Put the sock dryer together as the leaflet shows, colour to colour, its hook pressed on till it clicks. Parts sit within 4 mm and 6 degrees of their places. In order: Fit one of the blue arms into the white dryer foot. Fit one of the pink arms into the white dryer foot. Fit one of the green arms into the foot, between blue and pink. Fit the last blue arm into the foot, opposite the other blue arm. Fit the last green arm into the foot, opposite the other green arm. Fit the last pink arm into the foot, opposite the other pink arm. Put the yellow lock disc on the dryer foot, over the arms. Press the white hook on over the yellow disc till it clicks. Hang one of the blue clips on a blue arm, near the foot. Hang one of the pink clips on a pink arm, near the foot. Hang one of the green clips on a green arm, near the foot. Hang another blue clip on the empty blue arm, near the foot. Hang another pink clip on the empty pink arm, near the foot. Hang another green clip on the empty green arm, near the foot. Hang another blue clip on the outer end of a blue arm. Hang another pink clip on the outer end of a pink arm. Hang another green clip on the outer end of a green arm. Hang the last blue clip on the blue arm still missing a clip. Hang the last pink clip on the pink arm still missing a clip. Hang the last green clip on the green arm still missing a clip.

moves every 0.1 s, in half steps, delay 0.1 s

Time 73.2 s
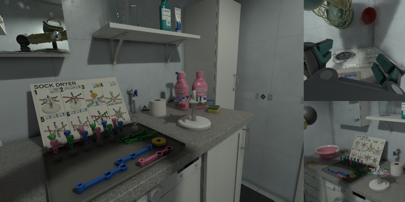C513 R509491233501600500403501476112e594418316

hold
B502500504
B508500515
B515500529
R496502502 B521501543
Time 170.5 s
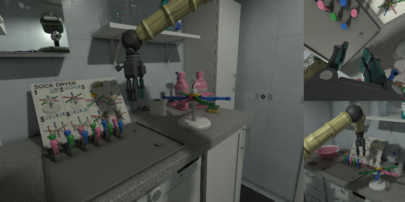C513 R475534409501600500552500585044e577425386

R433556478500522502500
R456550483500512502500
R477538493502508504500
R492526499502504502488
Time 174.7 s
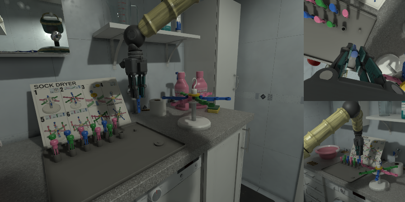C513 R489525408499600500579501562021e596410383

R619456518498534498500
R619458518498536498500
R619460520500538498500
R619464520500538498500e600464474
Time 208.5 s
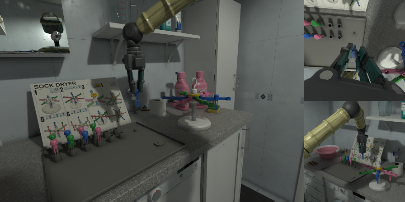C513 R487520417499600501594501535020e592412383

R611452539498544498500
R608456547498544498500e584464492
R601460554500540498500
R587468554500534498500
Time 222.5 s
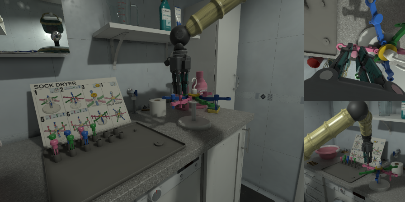C513 R531530417500600500588500548020e631413388

R500522500
R498514498
R500510498
hold
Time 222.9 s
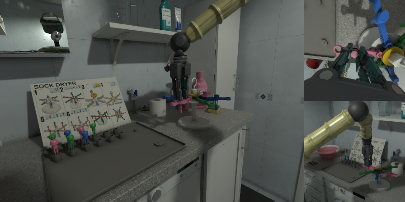C513 R531535417500600501588500548020e629414389

R498502500
hold
hold
R500498498500500500512
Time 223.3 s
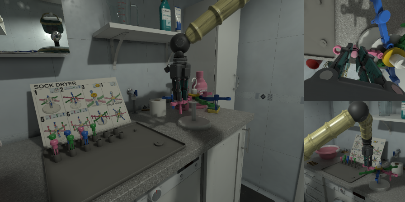C513 R531536418500600501588500548020e628414389

hold
hold
hold
R500498498
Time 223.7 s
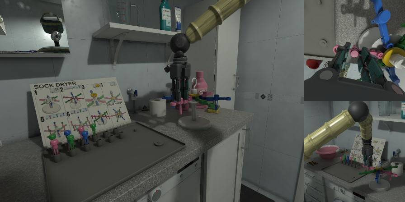C513 R531536418500600501588500548033e629414389

R500482498
R494466499
R473460495
R448464488500496500500
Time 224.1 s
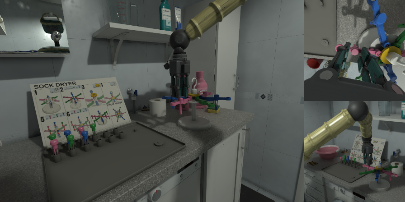C513 R529530417500600501588500548033e628412387

R415478484500492500500
R393492481500492500500
R383502478500490500500
R381506478500488500500
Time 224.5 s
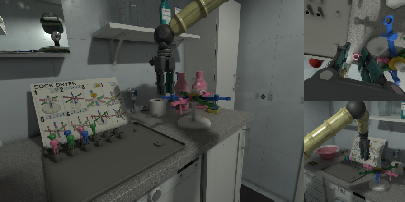C513 R507527414500600500584500554033e610412387

R381510478500486500500
R383514478500484502500
R381518478500484502500
R381520478500484502500
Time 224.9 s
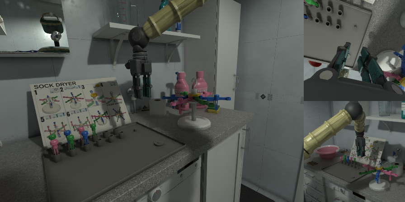C513 R481530409501600500578500563033e586419386

R383522478500486502500
R383524480502486502500e394544476
R383526480502486502500e394550470
R385530478502488502500e397558468
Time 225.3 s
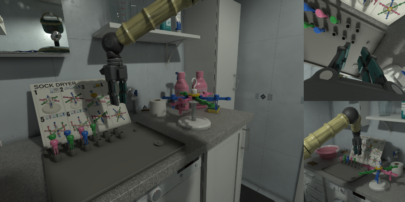C513 R455535405501600500570500571033e563430381

R395536480500490502500e408562469
R408538485500492502500
R428540488502494502500
R451540492
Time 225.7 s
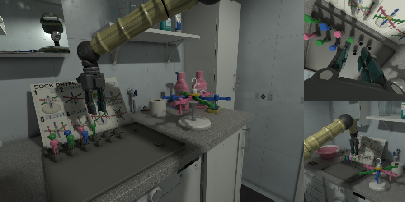C513 R435544401501600499566500576033e544444375

R473530497502498502500
R490522501
R498512500
R500506500
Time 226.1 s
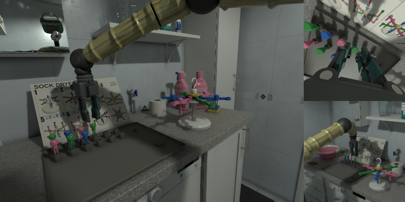C513 R431549400500600500565500576033e540449373

R500502500
hold
hold
hold
hold
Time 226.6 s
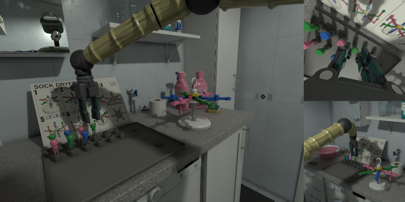C513 R431549401500600500565500576033e540449374

hold
R502500500
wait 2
R500498498
hold
R500502500
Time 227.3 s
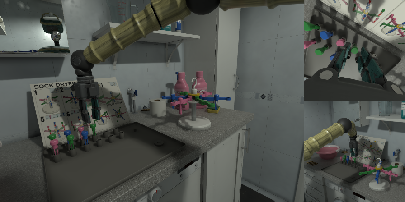C513 R431549400500600500565500576033e541448374

R502512500
R504524498
R502526498
R500524500
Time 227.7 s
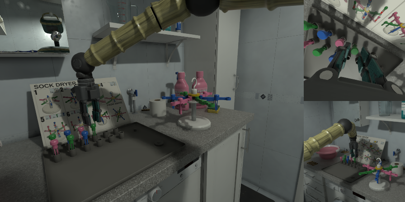C513 R432553400500600500565500576033e540451374

R500518500
R500512498
R500504498
hold
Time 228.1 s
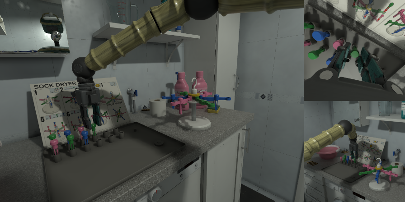C513 R432556400500600500565500576033e540452374

R500498500500500500468
hold
R500500500
hold
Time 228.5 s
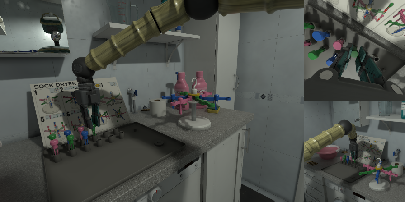C513 R432556400500600500565500576021e540452374

hold
hold
R502482500
R502462500
R504442500
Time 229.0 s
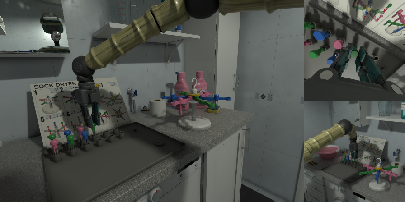C513 R432552401500600500565500576020e541450374

R512438499500504500500
R540434501500514500500
R571436504498524500500e567420518
R597438506498534500500
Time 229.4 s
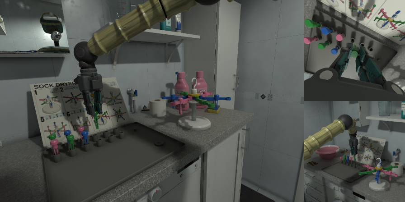C513 R440539401499600501572500569020e550436376

R612442509498544498500
R616450508498552498500
R618454506498560498500
R622456506498566498500e594416493
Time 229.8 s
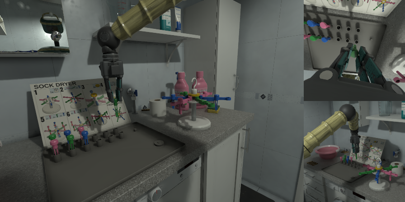C513 R465527402499600501593501537020e572417379

R622458508498570498500e591418485
R622460506498572498500e588424481
R622462508500574498500e587426473
R622464508500574498500e585430468
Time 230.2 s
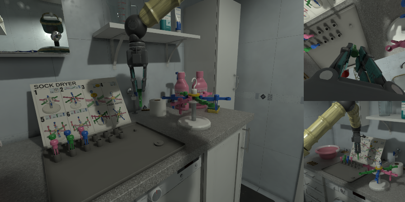C513 R492519404499600500599501484020e592400375

R622464508498574498500e584434462
R622466508498572498500
R622468508500570498500
R622470510500566498500e586454463
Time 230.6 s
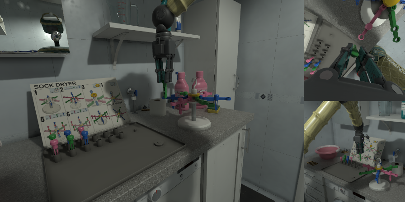C513 R518511405499600500576501435020e611386366

R620474508500560498500e600472478
R608482507500548498500
R595490507498538498500
R577498505500528498500
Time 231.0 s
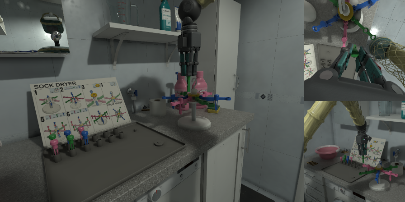C513 R543507407499600500547500412020e630381360

R559506503500520498500
R538512501500514498500
R522516501
R508512501
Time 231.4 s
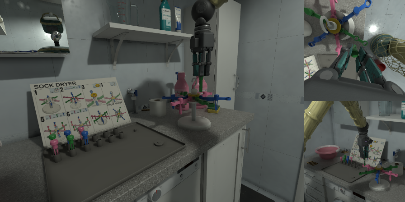C513 R552509407500600500537500407020e635380358

R502506500
hold
R500500498500502500500
hold
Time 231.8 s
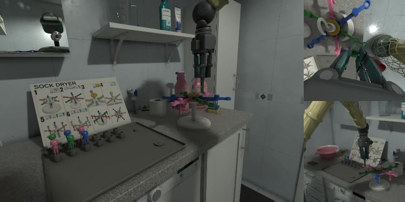C513 R552510407500600500536500407020e635380358

hold
hold
hold
R510506503
R519516508502500500500
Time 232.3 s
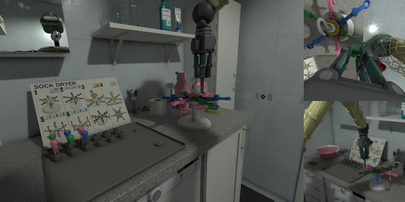C513 R553510407500600500536500407020e635380359

R519526508
R512532503
R504540500
R500548498
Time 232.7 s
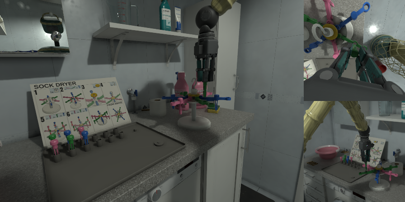C513 R556517409500600500536500407020e634382361

R500554500
R500554500
R500550500
R500540498
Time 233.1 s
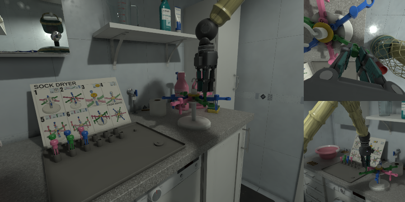C513 R556529409500600500536500407020e629386366

R500530498
R500522498
R500514498
R498510498
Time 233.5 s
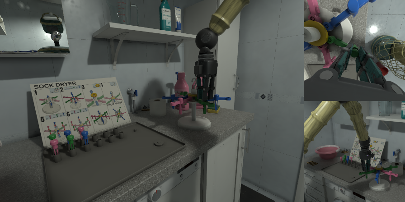C513 R556535408500600501536500407020e626388368

hold
hold
hold
R500500500
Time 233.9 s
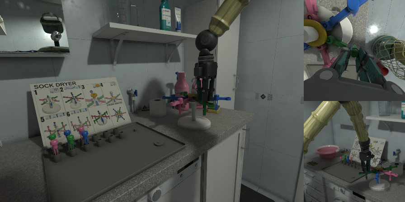C513 R556536408500600501536501407020e625388369

R500500500500498500512
hold
hold
hold
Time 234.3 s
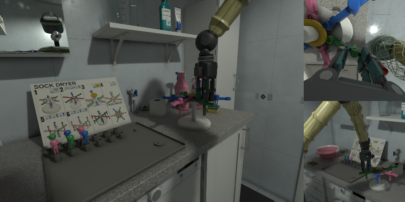C513 R556536409500600501537500407033e626388369

R500496498
R500482498
R494468499
R473462493500496500500
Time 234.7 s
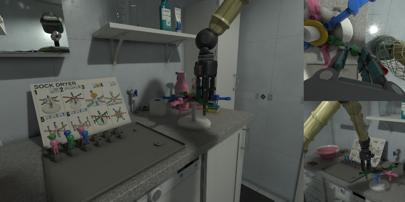C513 R556533408500600501537501407033e627387367

R448464486500488500500
R417476482500478500500
R396488476500470500500
R384498474500462500500
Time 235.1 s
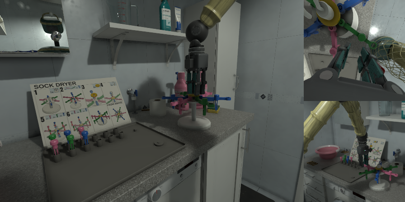C513 R539527405500600501551501414033e619387368

R382502472500456500500
R382506472500454500500
R382508472500450502500
R382512474500446502500
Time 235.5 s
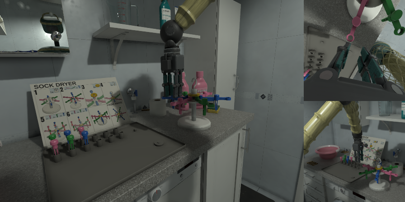C513 R513528399501600501577500437033e603394373

R382512474500446502500
R382514472500444500500
R382516472500444500500
R382516472500444502500
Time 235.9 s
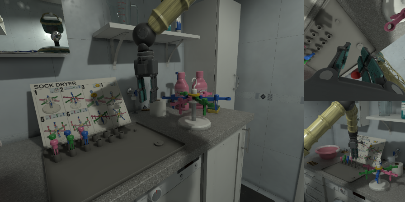C513 R487531393501600500597499474033e585405377

R382518474500446502500e416554502
R384520474500448502500e413556496
R382522472500450502500
R382524474500454502500
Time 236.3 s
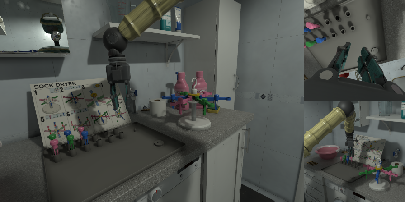C513 R462535387501600500599499514033e565418376

R386526475500458502500
R394530476500464502500
R407534479502472502500
R427536483502480502500
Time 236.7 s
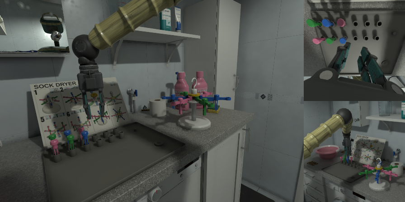C513 R439542382501600499592500540033e547433373

R448536488502488502500
R473530495500494502500
R490522497
R498512502
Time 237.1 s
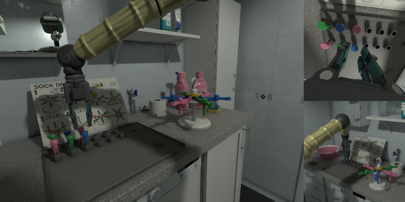C513 R431548381500600499589500545033e540441370

R500506502
R500502500
hold
hold
R500512500
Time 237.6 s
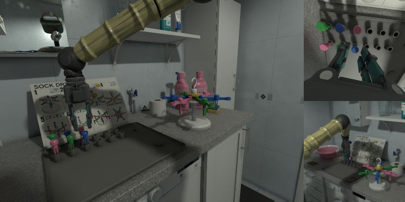C513 R431549381500600500589500545033e540442370

R500526500
R500530500
R500524502
R500516500
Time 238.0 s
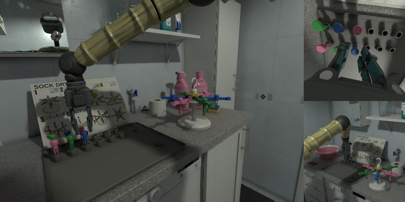C513 R431554381500600500589500545033e539445371

R500510498
hold
hold
R500500500500500500468
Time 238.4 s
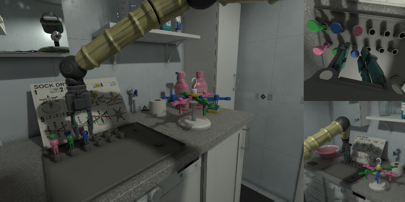C513 R431556381500600500589500545033e539446371

hold
hold
hold
hold
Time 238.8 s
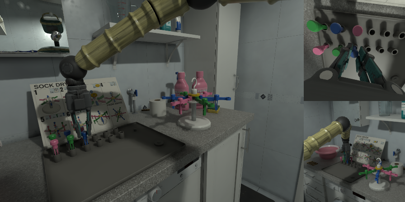C513 R431556381500600500589500545021e539446371

hold
R500482498
R502462500e505472493
R504444502
R509434505
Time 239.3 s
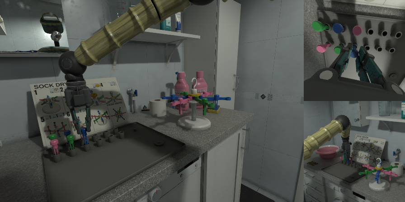C513 R431549381500600500589500545021e540441370

R529432523500506500500
R554434544500514500500
R574436560500520500500
R585440568500526498500
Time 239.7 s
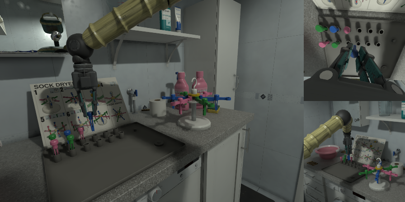C513 R442535390499600500593501537021e552430374

R587448570498530498500
R587452570498534498500
R589454574500538498500e577454517
R593456573500540500500e576456513
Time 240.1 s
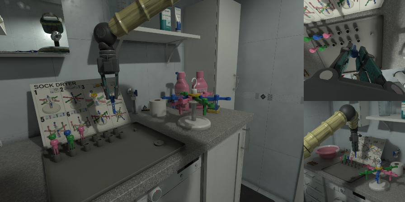C513 R461524405499600500599501512021e570420380

R593458573500540500500
R591460574500542498500
R592462576500542498500
R592464576500540498500
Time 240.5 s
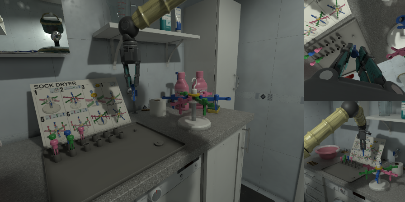C513 R482515421499600500598501481021e587413383

R591466574500536498500
R589470570500532498500
R580478563500528500500
R569486556502522500500
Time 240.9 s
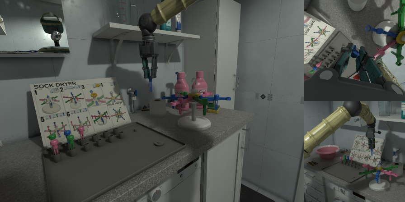C513 R501509437499600499590500457021e602410385

R558496547502516498500
R544506535500512498500e521500504
R527512523
R511514511
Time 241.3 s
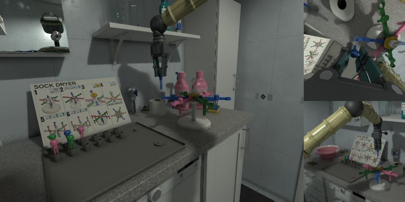C513 R512509445500600499586500448021e608410386

R504512503502502500500
R502506500
hold
R500500498
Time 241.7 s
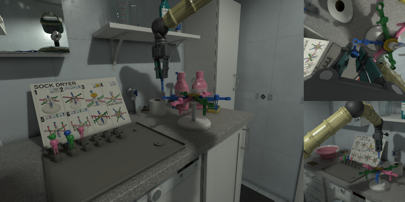C513 R512511446500600500585500448021e608411386

hold
hold
R505506505
R509512511502500500500
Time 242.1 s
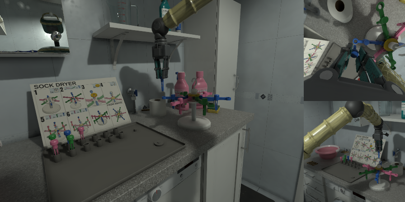C513 R513512446500600500585500448021e608411386

R509522511
R505528507
R502538502
R500544498
